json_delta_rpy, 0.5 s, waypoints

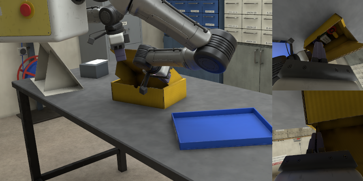R 422 -286 119, 75 -21 -63, 26 97 -1, 2. L 371 -121 210, 17 -6 -98, 92 37 14, 0. Base. Camera -908 -695 484, 89 36 -28, 36 -93 -7

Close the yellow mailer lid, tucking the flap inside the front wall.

{"right": {"position": {"x": 0.3, "y": 0.0, "z": -0.2}, "rotation": {"roll": 0.4, "pitch": -0.1, "yaw": 0.0}, "grip": 0.00}, "left": {"position": {"x": 10.7, "y": -17.4, "z": -16.1}, "rotation": {"roll": 3.6, "pitch": 9.5, "yaw": -36.3}}}
